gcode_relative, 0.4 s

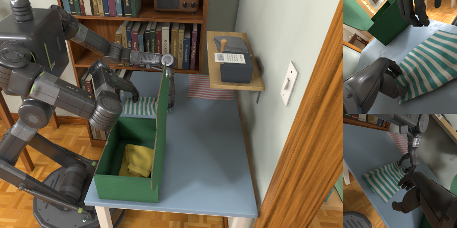R 318 106 844, 0 0 -100, 94 33 0, 50, tips 15 15 125, 21 79 125, 4 79 125, -12 80 122, -28 82 109. L 500 166 776, 1 -1 -100, 9 100 0, 42, tips 15 -18 125, 21 -74 125, 4 -75 125, -13 -70 122, -28 -72 110. Base. Camera 526 -984 1623, 1 78 -62, 100 0 1

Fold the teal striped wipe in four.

T1 G91 G1 X5.8 Y3.2 Z-19.2 A0.1 B-0.6 C-3.2 S49.3
T2 G91 G1 X0.0 Y0.0 Z0.0 A0.0 B0.0 C0.0 S39.6
